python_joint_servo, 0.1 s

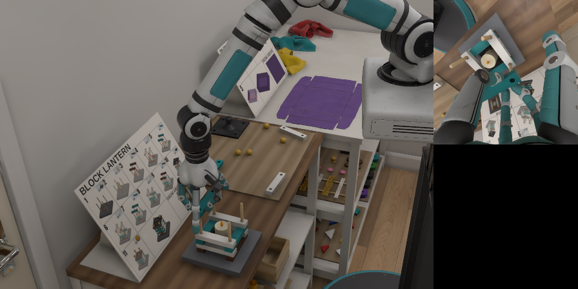R joints -31 53 90 0 38 43, 558 303 166, 0 0 -100, 98 -20 0, 21, tips 0 -19 147, 94 -31 143, 11 15 146, -11 15 146, -94 -30 143. Torso joints 865. Base. Camera 230 1394 1074, 21 -82 -54, -98 -22 -5
arm.servo_j([-0.543, 0.917, 1.569, 0.002, 0.656, 0.742])
arm.gripper.move(0.021)
arm.move_thumb(0.000, -0.019, 0.147)
arm.move_index(0.094, -0.031, 0.143)
arm.move_middle(0.011, 0.015, 0.146)
arm.move_ring(-0.011, 0.015, 0.146)
arm.move_little(-0.094, -0.030, 0.143)
torso.move(0.865)
base.move(0.000, 0.000, 0.000)

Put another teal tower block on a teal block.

arm.servo_j([-0.543, 0.939, 1.559, 0.002, 0.644, 0.739])
arm.gripper.move(0.007)
arm.move_thumb(0.000, -0.011, 0.143)
arm.move_middle(0.012, 0.010, 0.145)
arm.move_ring(-0.011, 0.010, 0.145)
